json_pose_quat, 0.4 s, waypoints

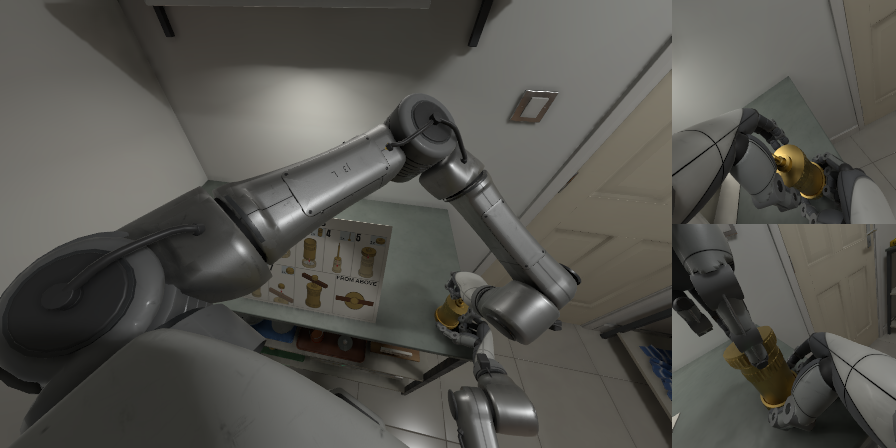R 504 -108 15, 35 77 -53, 91 -42 -1, 37, tips 13 15 134, 18 87 135, 7 48 68, -11 46 60. L 508 -102 106, 1 -1 -100, -89 -46 0, 68, tips 12 -9 134, 26 -93 136, 7 -93 135, -11 -44 70. Base. Head 32 47. Camera 121 41 684, 58 36 -73, 53 -85 0
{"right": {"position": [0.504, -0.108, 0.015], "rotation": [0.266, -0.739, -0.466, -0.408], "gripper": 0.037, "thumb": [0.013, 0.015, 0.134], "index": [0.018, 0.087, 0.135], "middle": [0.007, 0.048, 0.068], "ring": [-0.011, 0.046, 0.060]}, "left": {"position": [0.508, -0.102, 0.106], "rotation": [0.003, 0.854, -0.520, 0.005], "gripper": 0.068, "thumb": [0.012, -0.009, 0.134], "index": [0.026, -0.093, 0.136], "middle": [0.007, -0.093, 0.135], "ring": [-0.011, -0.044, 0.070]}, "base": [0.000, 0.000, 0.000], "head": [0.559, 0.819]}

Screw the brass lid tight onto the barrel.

{"right": {"position": [0.504, -0.109, 0.013], "rotation": [0.260, -0.738, -0.470, -0.409], "gripper": 0.022, "thumb": [0.011, 0.040, 0.129], "index": [0.020, 0.058, 0.129]}, "left": {"position": [0.507, -0.104, 0.106], "rotation": [0.002, 0.994, -0.108, 0.005], "index": [0.026, -0.094, 0.136], "ring": [-0.011, -0.044, 0.072]}, "base": [0.000, 0.000, -0.001]}
